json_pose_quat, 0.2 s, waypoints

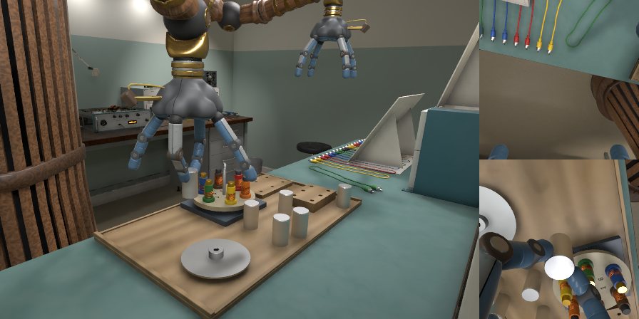R 414 -238 138, 0 0 -100, 17 98 0, 27, tips 0 -22 179, 122 0 174, 0 24 179, -127 0 172. L 778 326 338, 0 0 -100, 37 -93 0, 195, tips 0 110 179, 110 0 179, 0 -110 179, -110 0 179. Camera 548 -838 330, -5 96 -26, 100 6 3
{"right": {"position": [0.414, -0.238, 0.138], "rotation": [0.000, -0.087, -0.996, 0.002], "gripper": 0.027, "thumb": [0.000, -0.022, 0.179], "index": [0.122, 0.000, 0.174], "middle": [0.000, 0.024, 0.179], "ring": [-0.127, 0.000, 0.172]}, "left": {"position": [0.778, 0.326, 0.338], "rotation": [0.001, -0.982, -0.189, 0.001], "gripper": 0.195, "thumb": [0.000, 0.110, 0.179], "index": [0.110, 0.000, 0.179], "middle": [0.000, -0.110, 0.179], "ring": [-0.110, 0.000, 0.179]}}

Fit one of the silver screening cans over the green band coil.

{"right": {"position": [0.429, -0.194, 0.157], "rotation": [0.000, -0.087, -0.996, 0.001], "gripper": 0.012, "thumb": [0.000, -0.014, 0.175], "index": [0.116, 0.000, 0.176], "middle": [0.000, 0.013, 0.173], "ring": [-0.123, 0.000, 0.174]}, "left": {"position": [0.777, 0.326, 0.338], "rotation": [0.000, -0.982, -0.189, 0.001]}}
